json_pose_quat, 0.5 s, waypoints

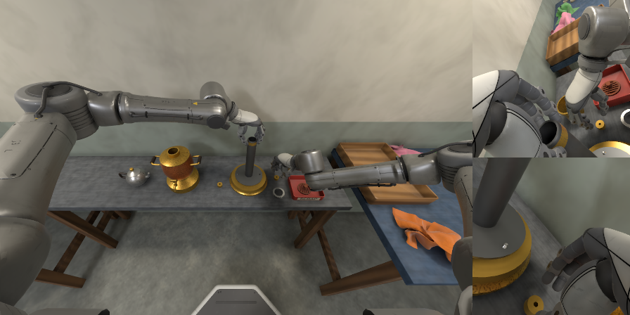R 638 -203 56, 5 2 -100, 92 39 5, 33, tips 15 26 134, 25 75 136, 7 75 135, -11 75 131. L 637 -59 257, 3 -10 -99, -33 94 -10, 29, tips 16 -33 132, 28 -76 134, 5 -79 134, -12 -85 131. Base. Head 0 46. Camera 138 -1 683, 69 0 -72, 0 -100 0
{"right": {"position": [0.638, -0.203, 0.056], "rotation": [0.017, 0.552, 0.833, 0.021], "gripper": 0.033, "thumb": [0.015, 0.026, 0.134], "index": [0.025, 0.075, 0.136], "middle": [0.007, 0.075, 0.135], "ring": [-0.011, 0.075, 0.131]}, "left": {"position": [0.637, -0.059, 0.257], "rotation": [0.009, -0.166, 0.985, -0.051], "gripper": 0.029, "thumb": [0.016, -0.033, 0.132], "index": [0.028, -0.076, 0.134], "middle": [0.005, -0.079, 0.134], "ring": [-0.012, -0.085, 0.131]}, "base": [0.000, 0.000, 0.000], "head": [0.000, 0.800]}

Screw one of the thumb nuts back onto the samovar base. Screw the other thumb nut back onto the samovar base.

{"right": {"thumb": [0.014, 0.026, 0.134], "middle": [0.007, 0.075, 0.136]}, "left": {"position": [0.634, -0.056, 0.249], "rotation": [0.012, -0.165, 0.985, -0.057], "gripper": 0.014, "thumb": [0.021, -0.056, 0.123], "index": [0.025, -0.066, 0.133], "middle": [0.005, -0.069, 0.131], "ring": [-0.011, -0.085, 0.131]}, "head": [0.005, 0.799]}
